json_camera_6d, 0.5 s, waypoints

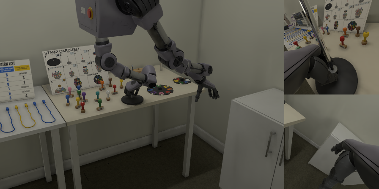R 364 20 1729, -1 91 41, 87 -19 45, 96, tips 15 -12 123, 26 105 124, 5 106 125, -16 106 122, -40 102 103. L -62 -3 1882, 0 71 71, 100 2 -3, 22, tips 15 -28 125, 22 -65 126, 5 -64 125, -11 -40 61, -27 -38 56. Base. Camera 1608, 1 -91 -41
{"right": {"position": [0.364, 0.020, 1.729], "rotation": [-0.494, -0.358, 0.792, 0.869, -0.194, 0.455], "gripper": 0.096, "thumb": [0.015, -0.012, 0.123], "index": [0.026, 0.105, 0.124], "middle": [0.005, 0.106, 0.125], "ring": [-0.016, 0.106, 0.122], "little": [-0.040, 0.102, 0.103]}, "left": {"position": [-0.062, -0.003, 1.882], "rotation": [0.036, -0.707, 0.707, 0.999, 0.022, -0.029], "gripper": 0.022, "thumb": [0.015, -0.028, 0.125], "index": [0.022, -0.065, 0.126], "middle": [0.005, -0.064, 0.125], "ring": [-0.011, -0.040, 0.061], "little": [-0.027, -0.038, 0.056]}, "base": [0.000, 0.000, 0.000]}

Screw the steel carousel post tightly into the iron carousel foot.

{"right": {"position": [0.364, 0.020, 1.729], "rotation": [-0.494, -0.357, 0.792, 0.869, -0.193, 0.455], "gripper": 0.096, "thumb": [0.015, -0.012, 0.123], "index": [0.026, 0.105, 0.124], "middle": [0.005, 0.106, 0.125], "ring": [-0.016, 0.106, 0.122], "little": [-0.040, 0.102, 0.103]}, "left": {"position": [-0.063, -0.003, 1.883], "rotation": [0.359, -0.675, 0.645, 0.925, 0.163, -0.345], "gripper": 0.006, "thumb": [0.015, -0.038, 0.122], "index": [0.022, -0.060, 0.124], "middle": [0.005, -0.059, 0.123], "ring": [-0.011, -0.041, 0.057], "little": [-0.027, -0.039, 0.052]}, "base": [0.000, 0.000, 0.000]}
